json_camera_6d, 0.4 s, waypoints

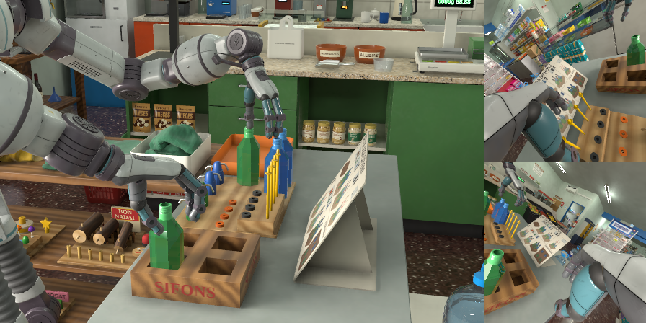R -131 108 1216, 29 86 42, 87 -42 25, 49, tips 22 23 153, 30 93 154, 6 93 154. L 54 -98 1810, -1 95 31, -57 -26 78, 87, tips 22 -4 153, 34 -111 155, 9 -111 155. Camera 743, 1 -95 -32
{"right": {"position": [-0.131, 0.108, 1.216], "rotation": [-0.393, -0.291, 0.872, 0.873, -0.417, 0.254], "gripper": 0.049, "thumb": [0.022, 0.023, 0.153], "index": [0.030, 0.093, 0.154], "middle": [0.006, 0.093, 0.154]}, "left": {"position": [0.054, -0.098, 1.810], "rotation": [-0.824, 0.172, -0.539, -0.566, -0.262, 0.781], "gripper": 0.087, "thumb": [0.022, -0.004, 0.153], "index": [0.034, -0.111, 0.155], "middle": [0.009, -0.111, 0.155]}}

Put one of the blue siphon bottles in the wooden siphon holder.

{"right": {"position": [-0.131, 0.107, 1.216], "rotation": [-0.393, -0.291, 0.872, 0.873, -0.416, 0.254], "gripper": 0.050, "thumb": [0.022, 0.023, 0.153], "index": [0.030, 0.093, 0.154], "middle": [0.006, 0.093, 0.154]}, "left": {"position": [0.103, -0.104, 1.909], "rotation": [-0.820, 0.183, -0.543, -0.573, -0.267, 0.775], "gripper": 0.087, "thumb": [0.021, -0.004, 0.153], "index": [0.034, -0.111, 0.155], "middle": [0.009, -0.111, 0.155]}}
